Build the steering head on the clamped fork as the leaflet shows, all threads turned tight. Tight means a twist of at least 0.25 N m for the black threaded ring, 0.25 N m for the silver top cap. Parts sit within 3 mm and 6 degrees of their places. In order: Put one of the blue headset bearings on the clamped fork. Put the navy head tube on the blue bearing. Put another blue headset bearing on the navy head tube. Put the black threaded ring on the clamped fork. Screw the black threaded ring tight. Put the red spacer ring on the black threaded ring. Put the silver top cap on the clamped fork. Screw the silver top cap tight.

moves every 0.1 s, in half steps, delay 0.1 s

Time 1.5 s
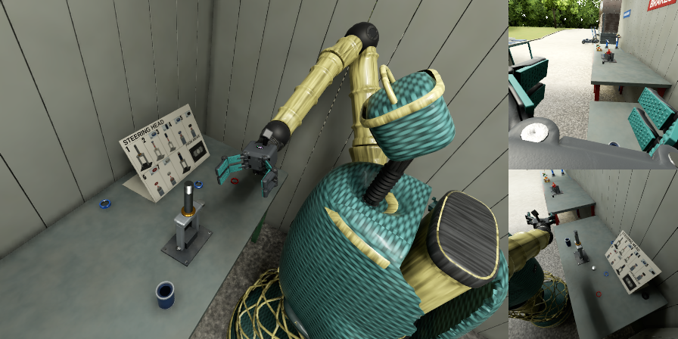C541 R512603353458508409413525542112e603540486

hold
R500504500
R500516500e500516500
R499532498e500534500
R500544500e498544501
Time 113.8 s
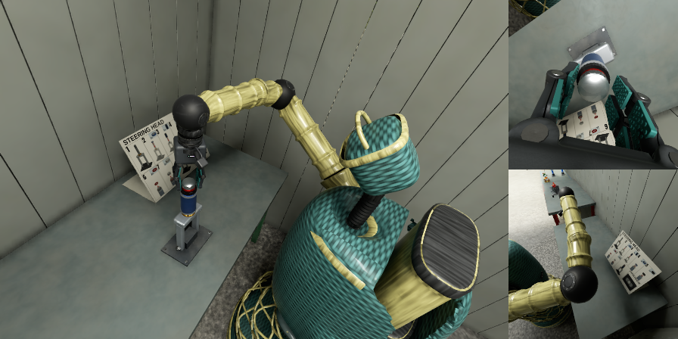C541 R476636382499600500410499457049e545598479

R500502500502396499500
R500500500502396499500
R500500500502402499482
R500500500500438500500
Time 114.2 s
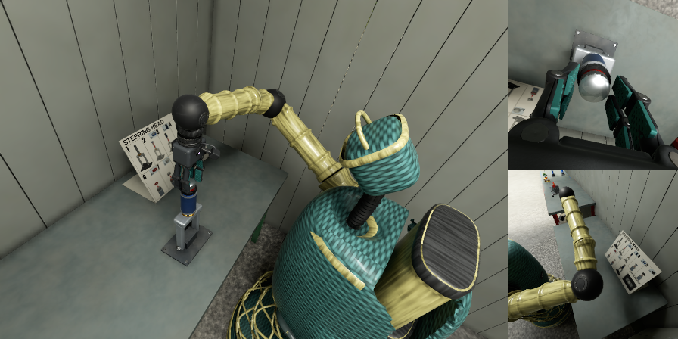C541 R476636382500600500467500406049e539609481

R499502498500484500500e506488499
R501500502500528500500e525450498
R501500502500560500500
R500500500500578500500
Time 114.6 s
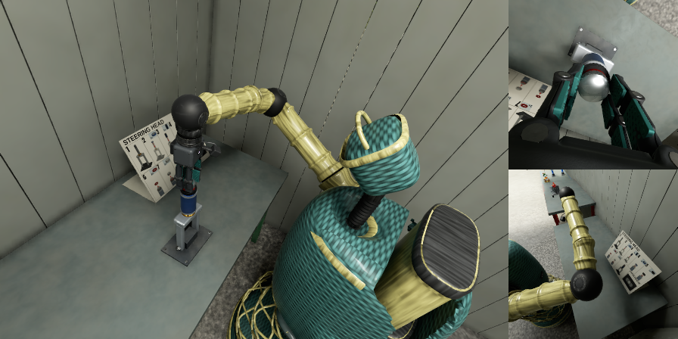C541 R475636381499600499470499405038e540608480

R500500500500592500490
R500500500500602500500
R499500498500606500500
R499500498500606500500
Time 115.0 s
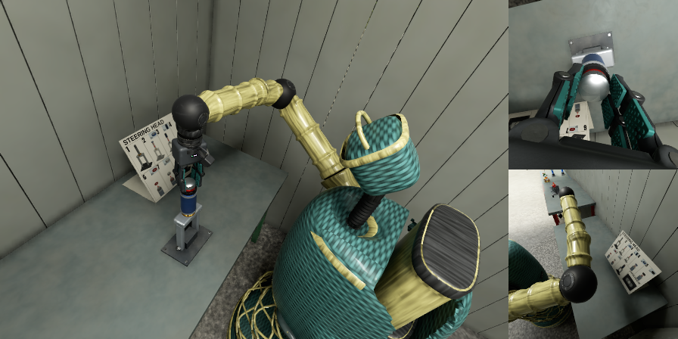C541 R476637382499600500415499448038e546597479

R499500498498606501500
R499498498498606501500
R498498496498606501500
R497498497500602500500
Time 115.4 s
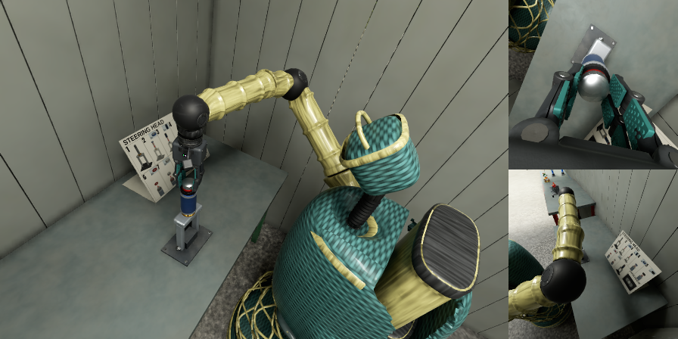C541 R476637382500600500403500526038e553585475

R497498497500598500500e522462480
R497498497498592501500
R497498497498594501500
R497498497498600501500
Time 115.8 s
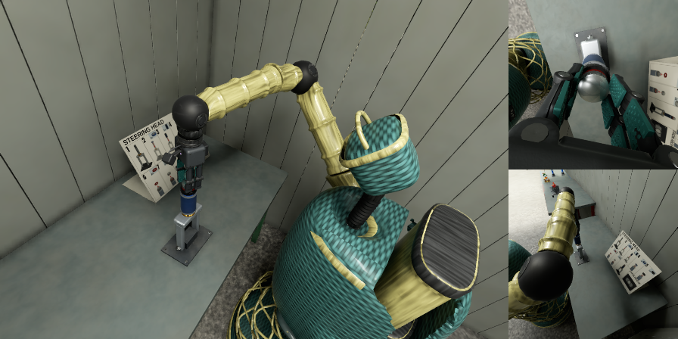C541 R476637382500600500446500584038e558575470

R497498497498604501500
R497498497499606503500
R497498497501592502500
R497496497500572500500
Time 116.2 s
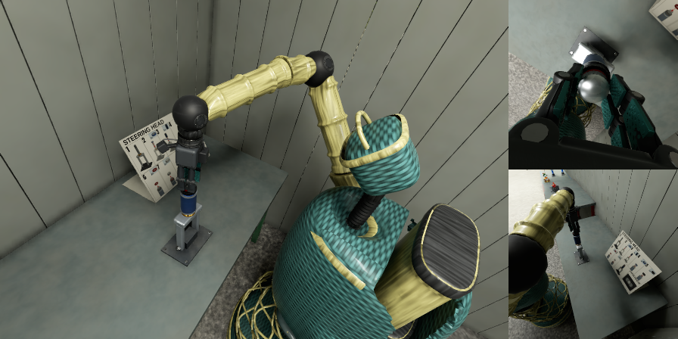C541 R476637382500600500521500598038e566563462

R497496497500560500500
R497496497501558502500
R497496497501558502500
R497496499499558503500e514482477
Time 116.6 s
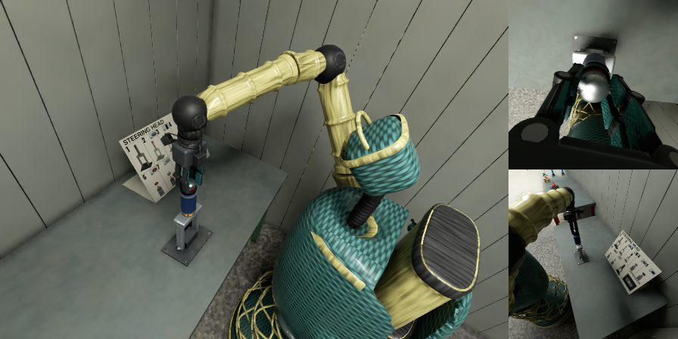C541 R476637382500600500563500578038e570555453

R497496499498558501500e501500502
R497496499498558501500e500500500
R497496499498558501500e505494491
R499496498501558502500e503498497
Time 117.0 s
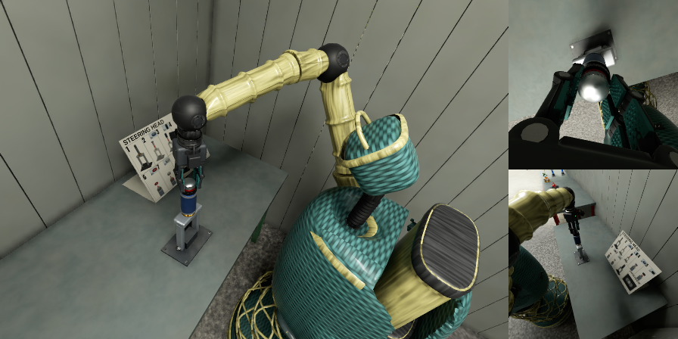C541 R476637382500600499590500543038e572553451

R498498496501558502500e501498497
R500500500499486498500e501498497
hold
hold
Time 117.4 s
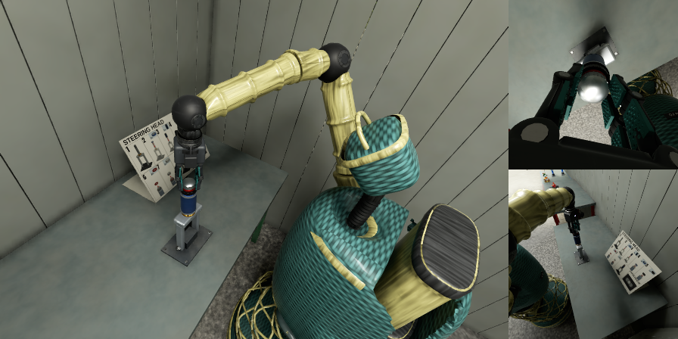C541 R476637382500600500595500532037e572553450

hold
hold
R499500498501496502519
hold
R499500498500498500500
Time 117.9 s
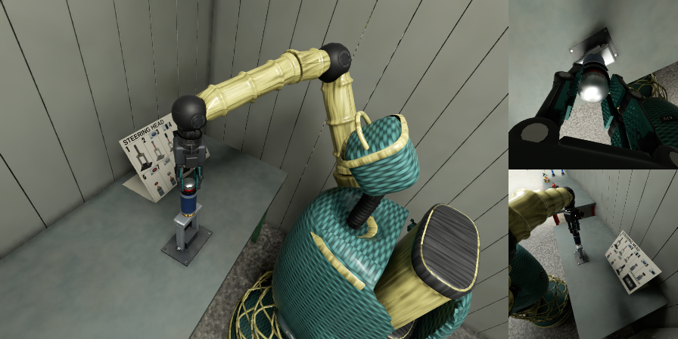C541 R476637382500600500594500533037e572552450

hold
hold
hold
hold
hold
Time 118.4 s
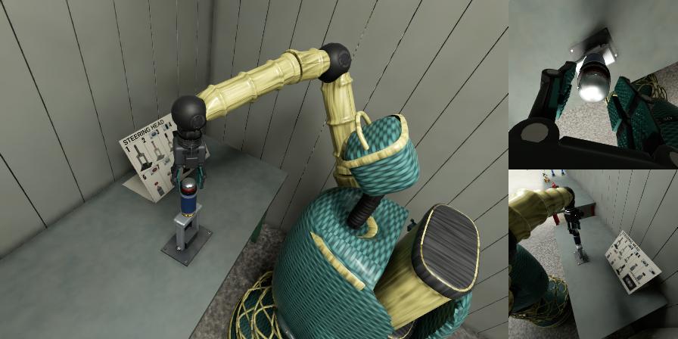C541 R476637382500600500594500534056e572552450

hold
hold
R503474501498500505503
R507450501499500512514e531496521
R523436503497500523500e558488533
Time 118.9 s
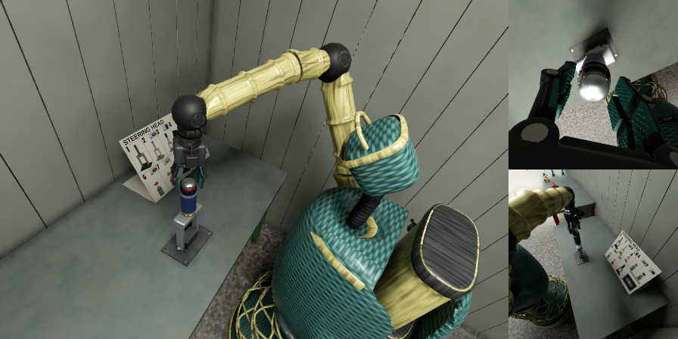C541 R475635382499600499594501534059e574552450

R539438505496500530510e584486546
R555442506496500535500e601486547
R560452507496500535506e608488542
R553464505497500528500e584500542
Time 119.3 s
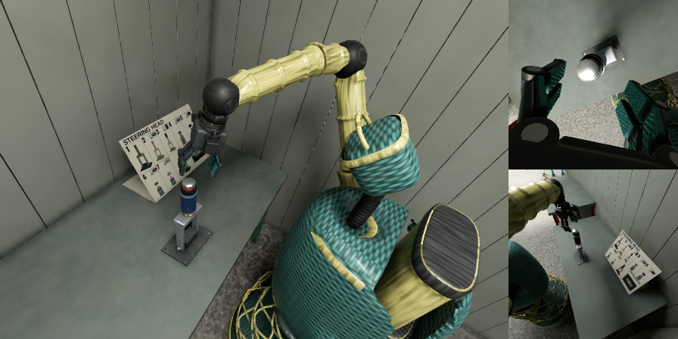C541 R483622383477597497591522534080e591549459

R541474504497500519500e550514544
R519488503e522514530
Re505506511
R499500498500500500500
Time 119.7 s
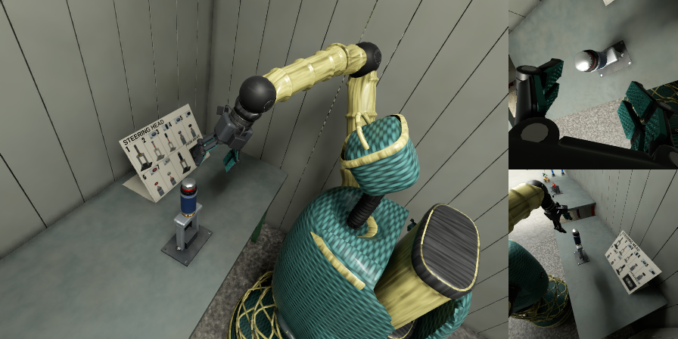C541 R492616384463593495587537533085e604551467

hold
hold
hold
hold
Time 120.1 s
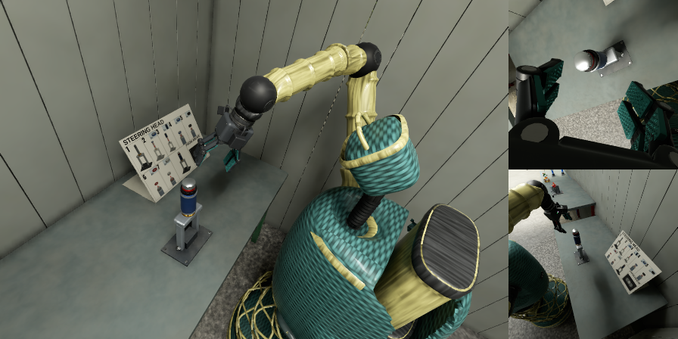C541 R492616384463593495587537533085e604551468

hold
hold
hold
hold
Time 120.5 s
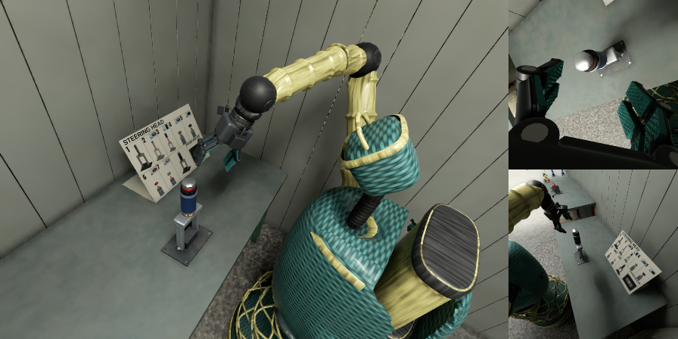C541 R492616384463593495587537533085e604551468

hold
hold
hold
hold
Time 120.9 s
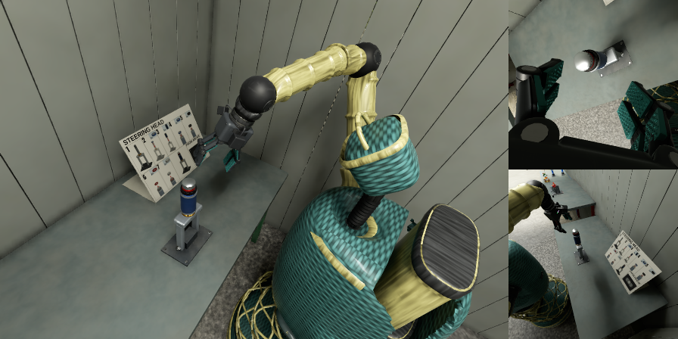C541 R492616384463593495587537533085e604551468

done
